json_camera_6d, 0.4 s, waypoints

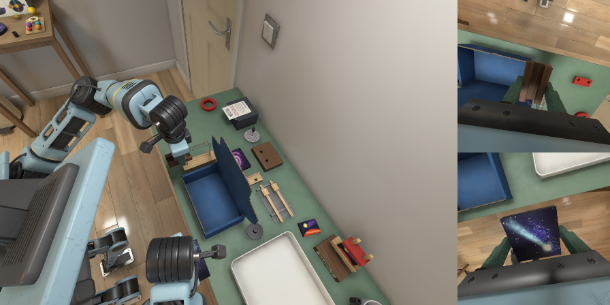R -109 285 543, -6 51 86, 44 79 -44, 95. L -163 13 713, -7 52 85, -44 -78 44, 44. Base. Camera 814, 6 -52 -85
{"right": {"position": [-0.109, 0.285, 0.543], "rotation": [0.897, -0.347, 0.272, 0.437, 0.787, -0.435], "gripper": 0.095}, "left": {"position": [-0.163, 0.013, 0.713], "rotation": [-0.894, 0.345, -0.285, -0.442, -0.782, 0.440], "gripper": 0.044}, "base": [0.000, 0.000, 0.000]}

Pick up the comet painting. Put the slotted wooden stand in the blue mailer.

{"right": {"position": [-0.109, 0.285, 0.543], "rotation": [0.897, -0.347, 0.272, 0.437, 0.787, -0.435], "gripper": 0.094}, "left": {"position": [-0.084, 0.096, 0.778], "rotation": [-0.898, 0.336, -0.284, -0.435, -0.780, 0.450], "gripper": 0.040}, "base": [0.000, 0.000, 0.000]}
